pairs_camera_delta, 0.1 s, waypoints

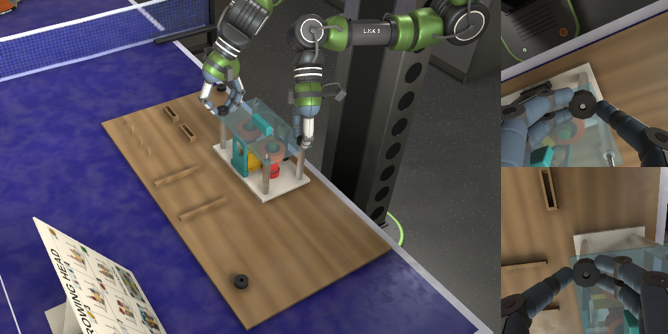R -70 -146 1305, -2 75 66, 86 -33 39, 22, tips 0 -20 145, 12 19 146, -12 20 147. L 121 -66 1221, -2 75 67, 8 66 -74, 21, tips 0 20 144, 12 -20 146, -12 -19 146. Base. Camera 901, 2 -75 -66

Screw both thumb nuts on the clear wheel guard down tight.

R: position x=+0 y=-1 z=+0 rotation rx=-0.7 ry=+12.5 rz=+11.5 grip=-15 thumb thumb_x=+0 thumb_y=+3 thumb_z=-1 index index_x=+0 index_y=-2 index_z=-1 middle middle_x=+0 middle_y=-3 middle_z=+0 | L: position x=+0 y=+0 z=+0 rotation rx=-0.7 ry=+16.8 rz=+15.3 grip=-15 thumb thumb_x=+0 thumb_y=-8 thumb_z=-2 index index_x=+0 index_y=+8 index_z=-2 middle middle_x=+0 middle_y=+7 middle_z=-2 | base forward=+0 left=+0 turn_left=+0.0
